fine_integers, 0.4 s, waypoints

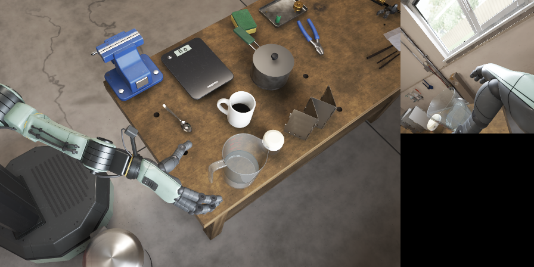R 486 -581 144, 92 -16 -36, -17 -99 1, 115, tips 20 -28 138, 27 140 140, 5 141 140, -16 142 136. Camera 273 -841 1008, 28 36 -89, 82 -58 2
48580,-58129,14360,25049,-2059,17120,11520,1969,-2769,13823,2718,14024,13966,548,14118,14034,-1627,14176,13578

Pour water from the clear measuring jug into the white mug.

50983,-58619,10755,24976,-2295,17138,11520,1962,-2782,13813,2713,14012,13971,504,14099,13975,-1634,14202,13583
